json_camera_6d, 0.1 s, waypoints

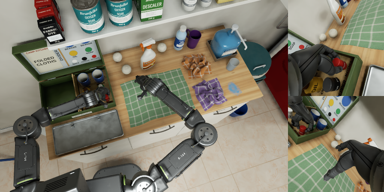R -15 -46 1082, -1 37 93, -53 -79 30, 81, tips 13 -10 103, 20 89 105, 6 89 105, -8 34 55, -18 33 51. L -227 6 1180, 2 40 91, -31 87 -38, 20, tips 13 -22 104, 20 -55 105, 6 -55 105, -8 -36 47, -18 -35 42. Base. Camera 2077, 1 -37 -93
{"right": {"position": [-0.015, -0.046, 1.082], "rotation": [-0.849, 0.488, -0.203, -0.528, -0.793, 0.304], "gripper": 0.081, "thumb": [0.013, -0.010, 0.103], "index": [0.020, 0.089, 0.105], "middle": [0.006, 0.089, 0.105], "ring": [-0.008, 0.034, 0.055], "little": [-0.018, 0.033, 0.051]}, "left": {"position": [-0.227, 0.006, 1.180], "rotation": [0.951, 0.274, -0.141, -0.307, 0.873, -0.379], "gripper": 0.020, "thumb": [0.013, -0.022, 0.104], "index": [0.020, -0.055, 0.105], "middle": [0.006, -0.055, 0.105], "ring": [-0.008, -0.036, 0.047], "little": [-0.018, -0.035, 0.042]}, "base": [0.000, 0.000, 0.000]}

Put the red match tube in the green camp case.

{"right": {"position": [-0.015, -0.046, 1.082], "rotation": [-0.849, 0.488, -0.202, -0.528, -0.793, 0.304], "gripper": 0.081, "thumb": [0.013, -0.010, 0.103], "index": [0.020, 0.089, 0.105], "middle": [0.006, 0.089, 0.105], "ring": [-0.008, 0.034, 0.054], "little": [-0.018, 0.032, 0.051]}, "left": {"position": [-0.227, 0.008, 1.186], "rotation": [0.952, 0.277, -0.131, -0.306, 0.875, -0.375], "gripper": 0.006, "thumb": [0.015, -0.043, 0.097], "index": [0.019, -0.045, 0.102], "middle": [0.005, -0.045, 0.101], "ring": [-0.008, -0.035, 0.047], "little": [-0.018, -0.035, 0.042]}, "base": [0.000, 0.000, -0.001]}
